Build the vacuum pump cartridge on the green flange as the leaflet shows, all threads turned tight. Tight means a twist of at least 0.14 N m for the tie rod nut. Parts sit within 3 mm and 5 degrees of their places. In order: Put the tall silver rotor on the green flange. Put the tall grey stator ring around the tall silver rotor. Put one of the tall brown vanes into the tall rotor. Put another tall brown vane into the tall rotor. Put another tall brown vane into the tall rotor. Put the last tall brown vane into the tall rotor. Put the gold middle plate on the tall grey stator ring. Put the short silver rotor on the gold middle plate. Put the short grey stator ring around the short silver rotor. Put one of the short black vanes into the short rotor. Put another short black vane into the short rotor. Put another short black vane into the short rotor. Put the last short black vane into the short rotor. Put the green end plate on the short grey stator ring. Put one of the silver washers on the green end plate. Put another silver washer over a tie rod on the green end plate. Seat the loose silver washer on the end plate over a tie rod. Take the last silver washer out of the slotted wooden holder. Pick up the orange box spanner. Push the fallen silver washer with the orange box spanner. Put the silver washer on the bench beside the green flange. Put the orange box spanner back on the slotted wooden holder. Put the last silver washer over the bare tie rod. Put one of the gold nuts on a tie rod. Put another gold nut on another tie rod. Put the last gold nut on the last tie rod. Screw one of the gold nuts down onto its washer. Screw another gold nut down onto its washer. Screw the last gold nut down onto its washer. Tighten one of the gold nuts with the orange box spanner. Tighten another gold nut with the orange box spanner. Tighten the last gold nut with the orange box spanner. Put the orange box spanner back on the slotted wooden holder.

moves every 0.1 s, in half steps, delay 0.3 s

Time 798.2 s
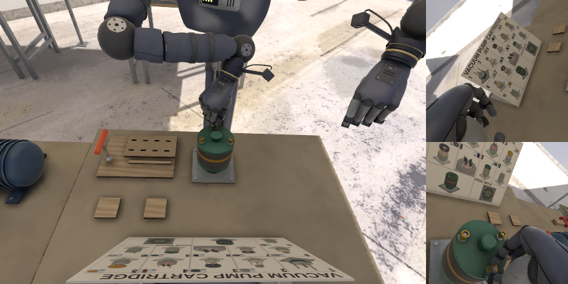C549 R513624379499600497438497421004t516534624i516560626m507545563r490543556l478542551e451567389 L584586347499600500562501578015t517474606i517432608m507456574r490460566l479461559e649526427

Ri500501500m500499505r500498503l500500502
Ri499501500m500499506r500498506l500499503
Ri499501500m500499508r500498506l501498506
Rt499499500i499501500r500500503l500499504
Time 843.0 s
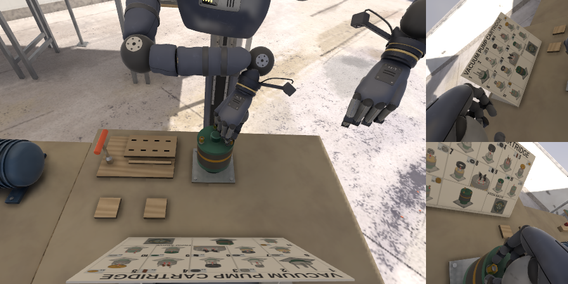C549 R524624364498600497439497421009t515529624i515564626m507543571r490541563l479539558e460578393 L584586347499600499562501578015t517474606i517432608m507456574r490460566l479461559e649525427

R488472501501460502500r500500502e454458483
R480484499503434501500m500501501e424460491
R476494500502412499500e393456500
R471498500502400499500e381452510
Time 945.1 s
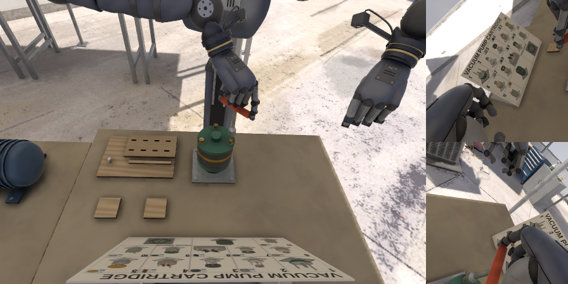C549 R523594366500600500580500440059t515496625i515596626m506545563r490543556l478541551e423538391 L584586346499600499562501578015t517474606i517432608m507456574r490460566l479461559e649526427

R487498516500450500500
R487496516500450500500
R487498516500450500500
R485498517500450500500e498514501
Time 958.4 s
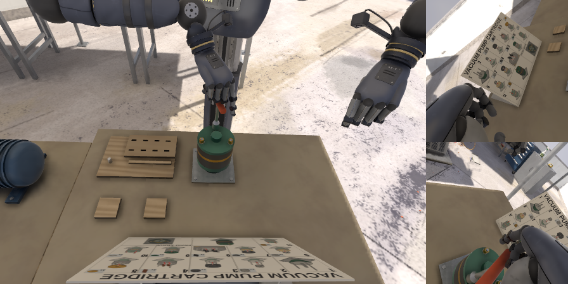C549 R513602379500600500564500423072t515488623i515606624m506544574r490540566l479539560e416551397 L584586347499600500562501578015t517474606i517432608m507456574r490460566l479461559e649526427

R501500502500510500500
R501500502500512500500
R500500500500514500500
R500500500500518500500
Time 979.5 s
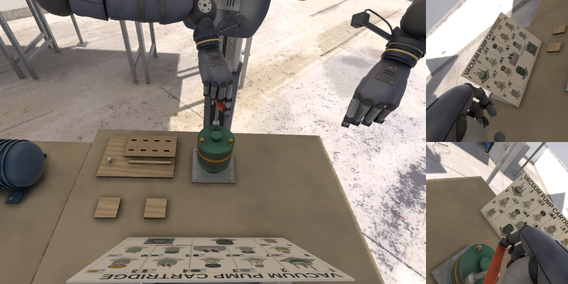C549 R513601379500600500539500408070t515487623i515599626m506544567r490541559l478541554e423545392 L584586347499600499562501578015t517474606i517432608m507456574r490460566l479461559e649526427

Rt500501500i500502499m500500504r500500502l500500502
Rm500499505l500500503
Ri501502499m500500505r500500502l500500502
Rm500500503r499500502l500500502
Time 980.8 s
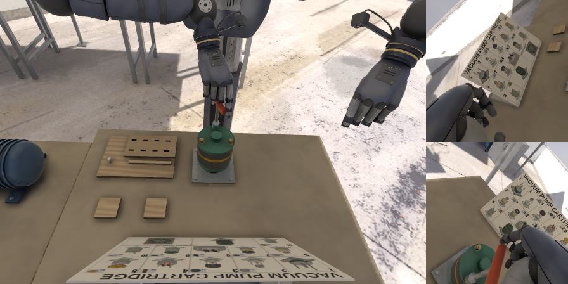C549 R513601379500600500539500408072t515488623i516605624m506543574r490540566l478539559e423545392 L584586347499600499562501578015t517474606i517432608m507456574r490460566l479461559e649526427

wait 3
R497500499t500511502i500489502
hold
Rt500509501
Rt500502500i500498500
Rt500506501i500493501m500500499r500500499
Rt500511502i500488502m500500497r500500497l501500497
Rt500514502i500487502
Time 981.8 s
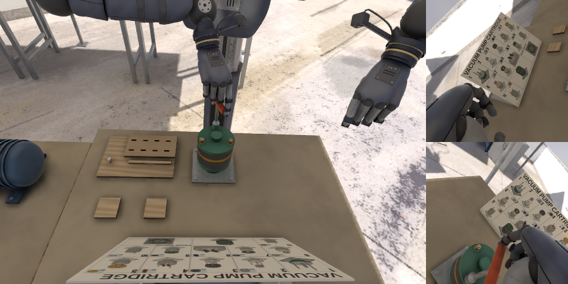C549 R513601378500600500539500408060t515495624i516597625m506543574r490540566l478539559e422545392 L584586347499600499562501578015t517474606i517432608m507456574r490460566l479461559e649526427

Rm500500497r500500497
Rt500514501i500486501m500500497r500500497l501501498
R501500502m500500497l501501498
R503498501m500500497r500500497l500500498
R503496501m500500497l500500498
R501492502m500500497r500501497l500500498
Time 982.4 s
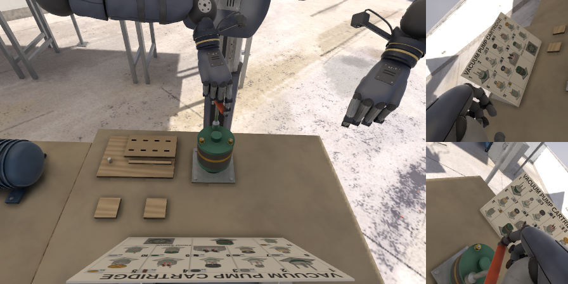C549 R513601378500600500539500408059t515496624i515596625m506543569r490540561l479540555e423545392 L584586347499600499562501578015t517474606i517432608m507456574r490460566l479461559e649526427

R501492502
R500492500m500501497r500501498l500501498
R500494500
hold
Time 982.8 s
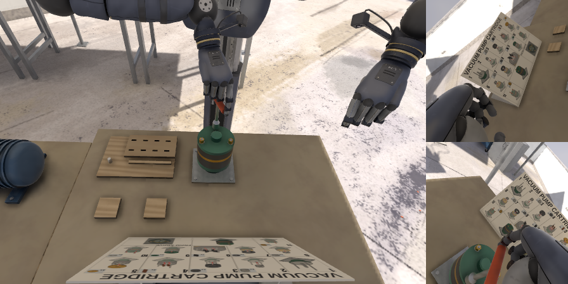C549 R513600379500600500539500408059t515496624i515596625m506544565r490541558l479540553e423544392 L584586347499600500562501578015t517474606i517432608m507456574r490460566l479461559e649526427

Rm500501499r500501499l500501499
hold
hold
R498496501r499501500
R498494501
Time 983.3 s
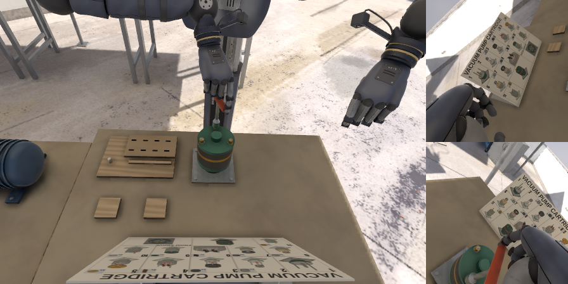C549 R513600379500600500539500408060t515496624i515596625m506545562r490542556l478542551e423544392 L584586347499600500562501578015t517474606i517432608m507456574r490460566l479461559e649526427

R500492500
R501490502
hold
hold
hold
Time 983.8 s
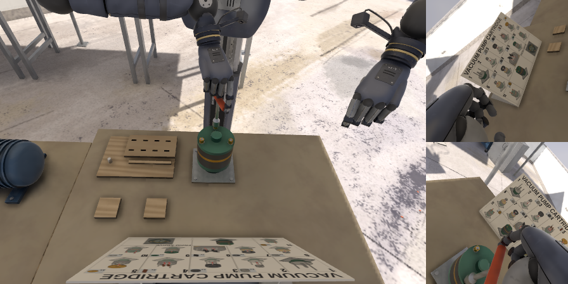C549 R513599379500600500539500408060t515496624i515596625m506545562r490543556l478542551e423543392 L584586347499600499562501578015t517474606i517432608m507456574r490460566l479461559e649526427

R500492500
R500486500
R498484501
R496484501
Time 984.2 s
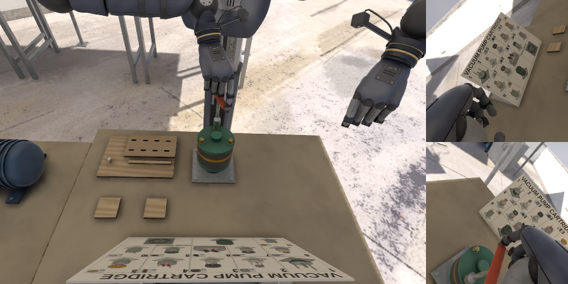C549 R513597379500600500539500408060t515496624i515596625m506545562r490543556l478542551e423543392 L584586346499600500562501578015t517474606i517432608m507456574r490460566l479461559e649526427

R490484500500502500500
R482486498500504500500
R469492497498506501500
R454498497498506501500e460494523
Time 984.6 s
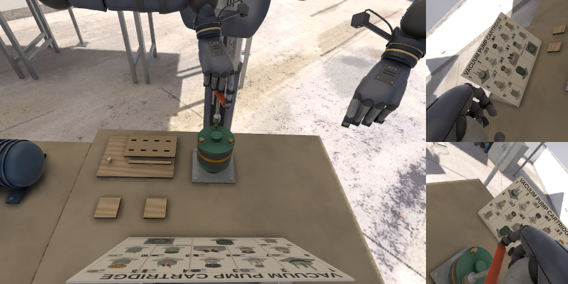C549 R512594379500600500538500408060t515496624i515596625m506545562r490543556l478542551e422541392 L584586347499600500562501578015t517474606i517432608m507456574r490460566l479461559e649526427

R441508494499508498500e446496534
R428516491499510498500
R418524490500508500500
R413528489501508502500
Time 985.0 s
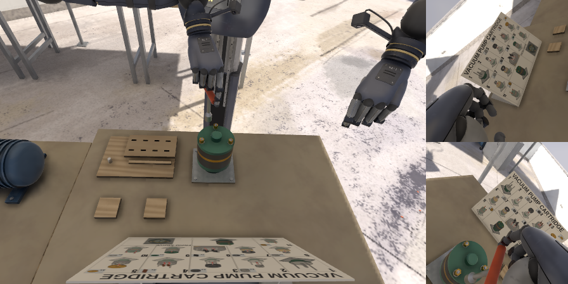C549 R501595377500600499533499406060t515496624i515596625m506545562r490543556l478542551e413540397 L584586347499600500562501578015t517474606i517432608m507456574r490460566l479461559e649526427

R412532487500510500500
R412534487500510500500e432508575
R410534489498508501500e444506577
R409532487498510501500e451506577
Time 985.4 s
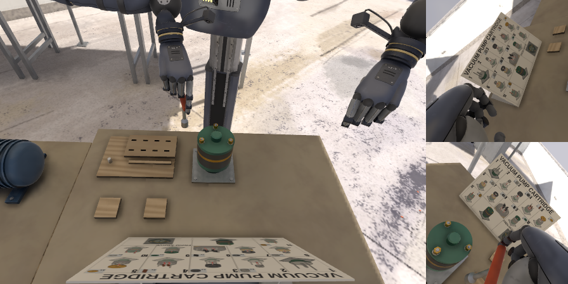C549 R484600375500600499527499404060t515496624i515596625m506545562r490543556l478542551e397543411 L584586346499600499562501578015t517474606i517432608m507456574r490460566l479461559e649526427

R409532487500510500500e457502575
R409532487500510500500
R412532487500512500500
R414532488500512500500
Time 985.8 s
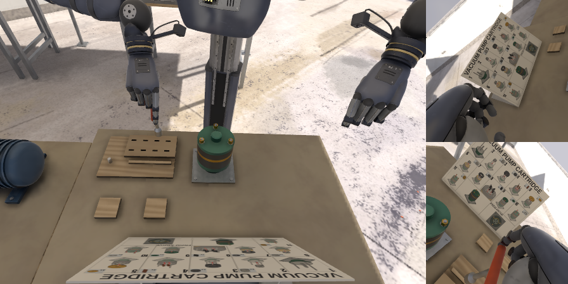C549 R464608372500600498520498402060t515496624i515596625m506545562r490543556l478542551e386544428 L584586347499600500562501578015t517474606i517432608m507456574r490460566l479461559e649526427

R419530487500510500500
R424528488500510500500
R433526490501510502500e491498533
R441526492499510503500e494498523
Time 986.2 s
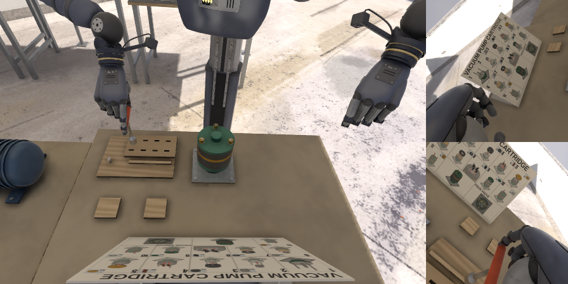C549 R445615369500600498512499401060t515496624i515596625m506545562r490543556l478542551e380546442 L584586347499600499562501578015t517474606i517432608m507456574r490460566l479461559e649526427

R454524493498508501500e497502517
R466524496500506500500e498504511
R479522497500504500500
R487520499
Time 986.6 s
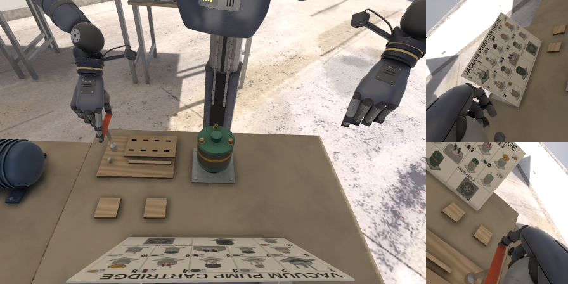C549 R431622367499600499504499400060t515496624i515596625m506545562r490543556l478542551e379546448 L584586347499600500562501578015t517474606i517432608m507456574r490460566l479461559e649526427

R496516501500502500500
R498512501
R500506500
hold
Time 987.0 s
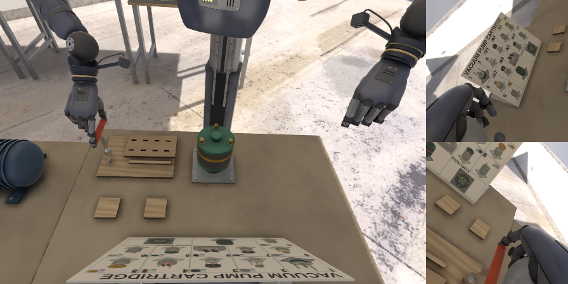C549 R429626367499600499503499400060t515496624i515596625m506545562r490543556l478542551e379547448 L584586347499600500562501578015t517474606i517432608m507456574r490460566l479461559e649526427

hold
R500498500
hold
hold
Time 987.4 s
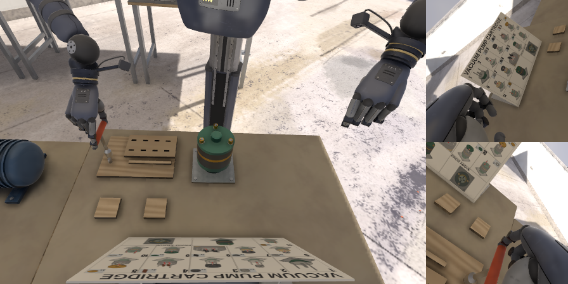C549 R429626367499600499502499400060t515496624i515596625m506545562r490543556l478542551e379548448 L584586347499600499562501578015t517474606i517432608m507456574r490460566l479461559e649526427

R502498499
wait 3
R499502496499500503500
R498504494499500506500
R499506496
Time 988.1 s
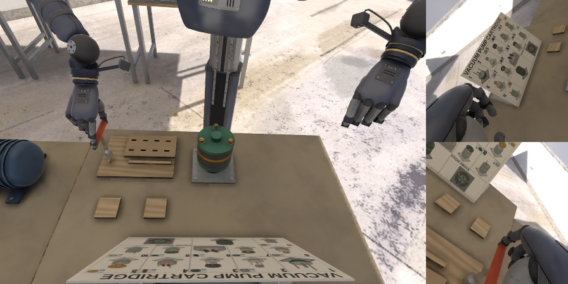C549 R429626366499600499502499400060t515496624i515596625m506545562r490543556l478542551e379547448 L584586347499600499562501578015t517474606i517432608m507456574r490460566l479461559e649526427

R500508500
R500508500
R498506501
R500506500
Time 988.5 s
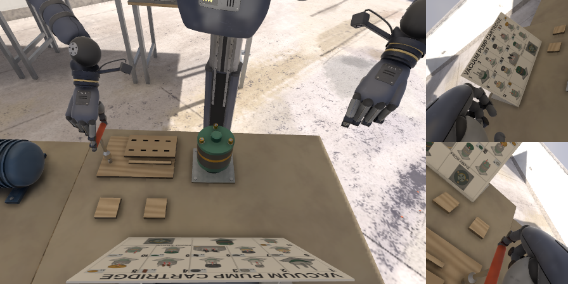C549 R429628366497600498502498400060t515496624i515596625m506545562r490543556l478542551e379548446 L584586346499600500562501578015t517474606i517432608m507456574r490460566l479461559e649526427

R500506500
R500504500
R500504500
hold
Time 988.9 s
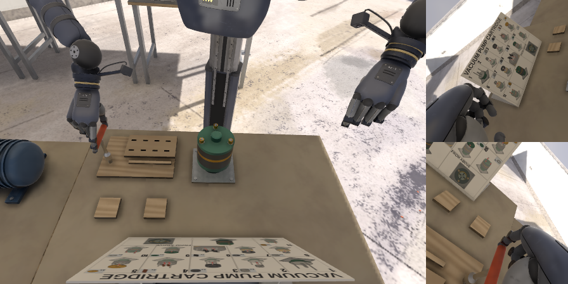C549 R429630366497600498502498400060t515496624i515596625m506545562r490543556l478542551e380549446 L584586347499600499562501578015t517474606i517432608m507456574r490460566l479461559e649526427

R501502502
R501502502
hold
hold
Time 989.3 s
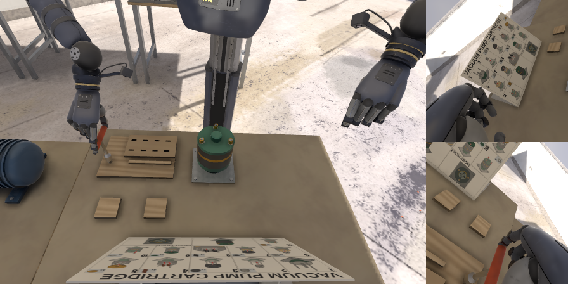C549 R429630366497600498502498400060t515496624i515596625m506545562r490543556l478542551e380550446 L584586347499600499562501578015t517474606i517432608m507456574r490460566l479461559e649526427

R500502500
R501504502
R501506502
R500508500
R500508500
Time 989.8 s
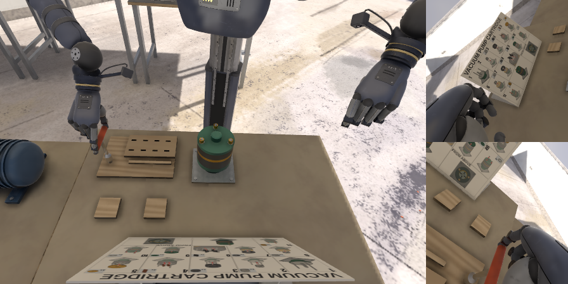C549 R429631366497600498502498400060t515496624i515596625m506545562r490543556l478542551e380550446 L584586347499600499562501578015t517474606i517432608m507456574r490460566l479461559e649526427

R500508500
R500506500
R500504500
R500502500
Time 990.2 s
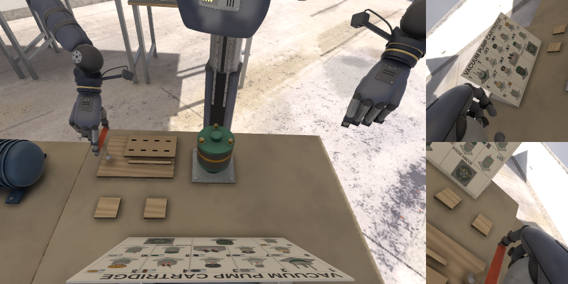C549 R429633366497600498502498400060t515496624i515596625m506545562r490543556l478542551e380551445 L584586347499600499562501578015t517474606i517432608m507456574r490460566l479461559e649526427

R498502501
hold
hold
hold
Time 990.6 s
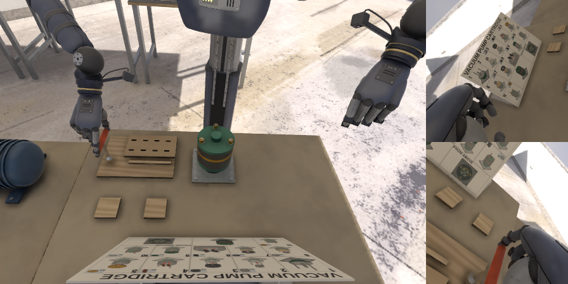C549 R429634366497600498502498400060t515496624i515596625m506545562r490543556l478542551e380551445 L584586347499600499562501578015t517474606i517432608m507456574r490460566l479461559e649526427

R500500500t500507501i501494501
R500502500t499500500i500499500
Rt500498500i500501500
Rt500497500i499502500
Rt501497500i500503500
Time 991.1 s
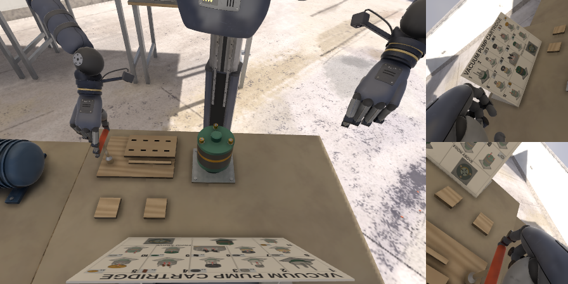C549 R429634366497600498502498400062t515495624i515597625m506545562r490543556l478542551e380552445 L584586347499600499562501578015t517474606i517432608m507456574r490460566l479461559e649526427

Rt500494499i500507499m500499503r500499502l500499501
Rt500495499i500507499m500499506r500499504l501497503
Rl500499504
Rm500500506r500499506l501499503
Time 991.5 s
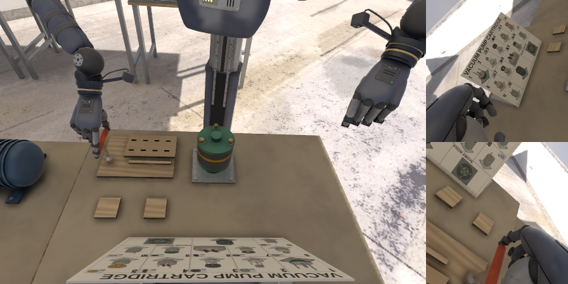C549 R429634366497600498502498400070t515489623i515604624m506545564r490542557l478541551e380552445 L584586347499600499562501578015t517474606i517432608m507456574r490460566l479461559e649526427

Ri500501500m500500505l501499505
Rm500499505r500499505
Rr500500502l500500504
R500498500r500500502l500500502
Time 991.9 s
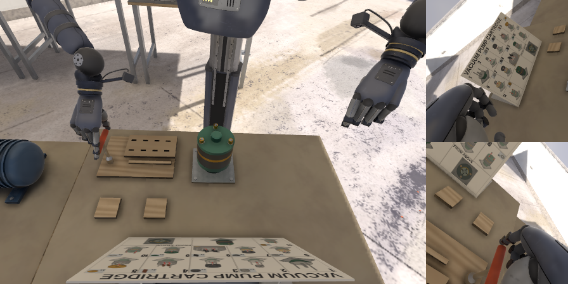C549 R429634366497600498502498400072t515487623i515605624m506544572r490541564l479539557e380552445 L584586347499600499562501578015t517474606i517432608m507456574r490460566l479461559e649526427

R500494500t500501500
R500490500
R500482500
R501474502
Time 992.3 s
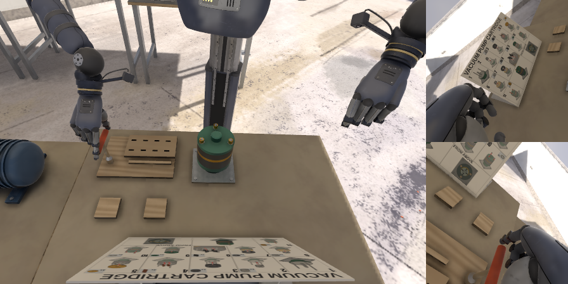C549 R429634366497600498502498400071t515488623i515606624m506543574r490540566l478539560e380551445 L584586347499600499562501578015t517474606i517432608m507456574r490460566l479461559e649526427

R501466502
R500458500e496476505
R500456500
R498454501500498500500
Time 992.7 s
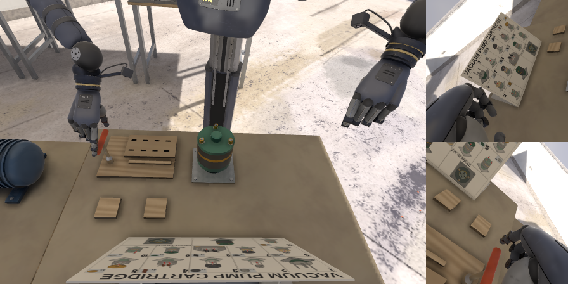C549 R429628366497600498502498400071t515488623i515606624m506543574r490540566l478539560e379549447 L584586347499600499562501578015t517474606i517432608m507456574r490460566l479461559e649526427

R495444506502494499500
R488432511502492499500
R476422521501492497500
R463420535501490497500
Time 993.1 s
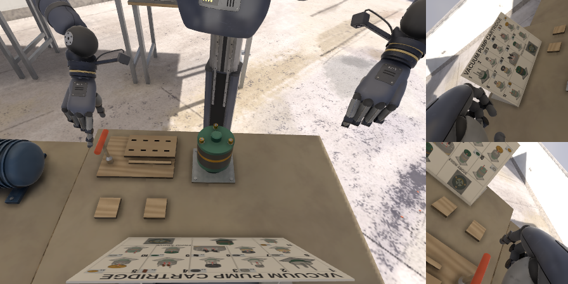C549 R428618366497600498504499400071t515488623i515606624m506543574r490540566l478539560e378544450 L584586346499600500562501578015t517474606i517432608m507456574r490460566l479461559e649526427

R450426548502490499500
R439434556502490499500
R439442556501490497500
R446450551503492498500
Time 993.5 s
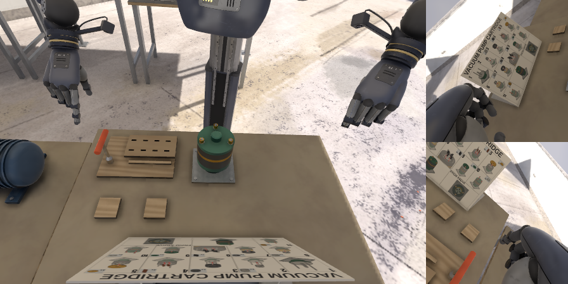C549 R420601373498600499511499401071t515488623i515606624m506543574r490540566l478539560e377539466 L584586346499600500562501578015t517474606i517432608m507456574r490460566l479461559e649526427

R454460543502492499500
R460468534502494499500
R469474526502496499500
R481482518502496499500
